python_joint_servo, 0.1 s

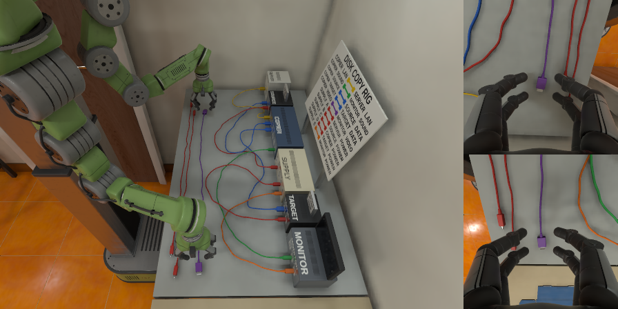R joints 28 -9 6 114 124 144 93, 339 -323 869, 0 1 -100, 100 4 0, 42, tips 19 -29 147, 18 29 146, -18 29 147, -18 -29 147. L joints 36 -26 38 92 132 133 97, 324 374 859, 0 -4 -100, -100 -3 0, 43, tips 19 29 147, 18 -29 147, -18 -29 147, -18 29 147. Torso joints 794. Base. Camera 424 -600 1677, 3 63 -77, 100 -1 2
right.servo_j([0.492, -0.165, 0.104, 1.984, 2.167, 2.516, 1.619])
right.gripper.move(0.042)
right.move_thumb(0.019, -0.029, 0.147)
right.move_index(0.018, 0.029, 0.146)
right.move_middle(-0.018, 0.029, 0.147)
right.move_ring(-0.018, -0.029, 0.147)
left.servo_j([0.623, -0.448, 0.661, 1.611, 2.308, 2.330, 1.690])
left.gripper.move(0.043)
left.move_thumb(0.019, 0.029, 0.147)
left.move_index(0.018, -0.029, 0.147)
left.move_middle(-0.018, -0.029, 0.147)
left.move_ring(-0.018, 0.029, 0.147)
torso.move(0.794)
base.move(0.000, 0.000, 0.000)

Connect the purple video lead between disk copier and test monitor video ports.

right.servo_j([0.511, -0.151, 0.100, 1.967, 2.178, 2.510, 1.608])
right.move_middle(-0.018, 0.030, 0.147)
right.move_ring(-0.018, -0.030, 0.147)
left.servo_j([0.602, -0.459, 0.664, 1.624, 2.299, 2.334, 1.707])
left.move_index(0.018, -0.030, 0.147)
base.move(0.000, 0.002, -0.001)
